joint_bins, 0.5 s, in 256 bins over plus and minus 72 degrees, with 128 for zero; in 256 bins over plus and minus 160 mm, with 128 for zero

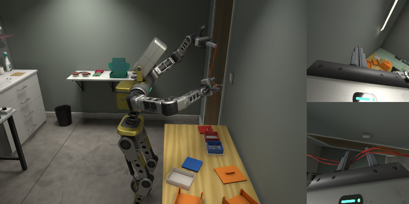R joints 104 38 -98 99 82 3 87, 549 33 1263, 48 88 3, 34 -15 -93, 45. L joints 124 30 -70 79 89 -51 22, 527 20 1513, 72 -68 -14, -68 -73 -2, 0. Torso joints 447. Base. Camera 393 -1514 1801, -15 90 -41, 99 17 -1

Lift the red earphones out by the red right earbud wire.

122 128 136 129 74 123 74 103 122 129 128 128 141 121 114 0 129 128 128 128
